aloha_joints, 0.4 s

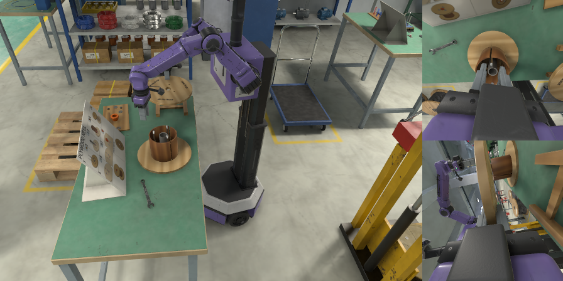R joints 121 92 25 116 19 -66 -16, 380 -218 1035, 15 99 -5, -1 -5 -100, 19. L joints 144 -2 4 82 19 -72 -2, 572 212 1114, 0 0 -100, -44 -90 0, 28. Torso joints 827. Base. Camera 656 1408 1981, -25 -71 -66, -95 30 3
[2.505, -0.031, 0.064, 1.438, 0.329, -1.254, -0.027, 0.30, 2.104, 1.603, 0.441, 2.016, 0.328, -1.159, -0.284, 0.21, 0.827, 0.000, 0.000, 0.000]

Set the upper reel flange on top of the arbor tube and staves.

[2.508, -0.031, 0.064, 1.442, 0.328, -1.251, -0.028, 0.30, 1.942, 1.332, 0.545, 2.172, 0.742, -0.823, -0.791, 0.00, 0.828, 0.000, 0.000, 0.000]
